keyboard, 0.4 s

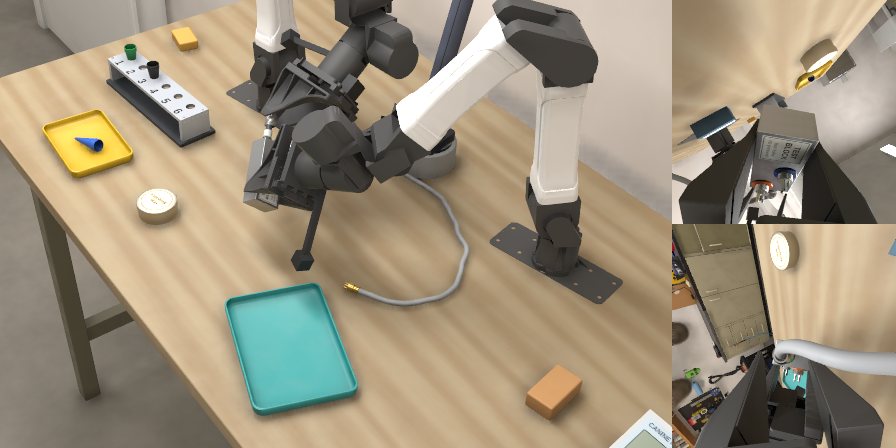R -86 858 1264, -61 59 -53, 42 81 41, 40. L -102 927 1160, -66 42 62, -69 -66 -29, 45. Camera 1013, 1 65 76, 100 -1 0

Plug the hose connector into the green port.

R> a20 r4 s1 i5 q17 j16 L> a8 f2 w2 i3 q3 l5 x10
